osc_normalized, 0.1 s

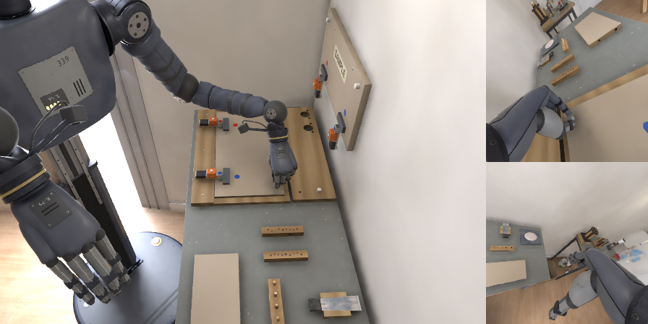R 504 -192 1301, 0 0 -100, 100 0 0, 96, tips 15 -12 123, 21 106 124, 4 106 125, -13 107 122, -28 104 102. L 441 382 902, 0 0 -100, -78 62 0, 2, tips 15 -35 124, 16 -58 126, 7 -45 63, -10 -42 56, -22 -42 51. Base. Camera 847 -263 1783, -44 53 -72, 77 63 -1

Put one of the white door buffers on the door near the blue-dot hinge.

[0.000, 0.000, 0.000, 0.000, 0.000, 0.000, -1.00, 0.000, 0.000, 0.000, 0.000, 0.000, 0.000, 0.000, 0.000, 0.000, 0.000, 0.000, 0.000, 0.000, 0.000, 0.000, 0.005, 0.001, -0.017, 0.000, 0.000, 0.000, 1.00, 0.000, 0.000, 0.000, 0.000, 0.000, 0.000, 0.000, 0.000, 0.000, 0.000, 0.000, 0.000, 0.000, 0.000, 0.000, 0.000, 0.000, 0.000]
